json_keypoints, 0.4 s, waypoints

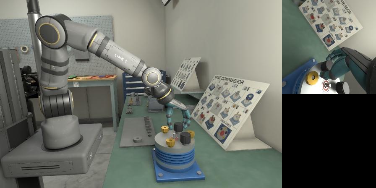R 504 -33 125, -2 -2 -100, 98 20 -2, 40, tips 12 13 105, 20 65 105, 5 66 106. Base. Camera 362 -605 368, 2 98 -20, 100 -3 -4
{"arm": {"points": [506.7, -29.9, 245.0, 475.0, -38.5, 125.7, 533.8, -26.6, 124.4], "thumb": [12.4, 13.3, 104.6], "index": [19.7, 65.5, 105.3], "middle": [4.8, 66.2, 105.5]}, "base": [0.0, 0.0, 0.000]}

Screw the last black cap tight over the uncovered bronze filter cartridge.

{"arm": {"points": [506.1, -34.8, 251.6, 496.8, -62.7, 131.4, 516.4, -6.1, 131.7], "thumb": [12.5, 12.6, 103.8], "index": [19.6, 65.4, 105.2], "middle": [4.8, 66.6, 104.7]}, "base": [0.1, 0.1, 0.000]}
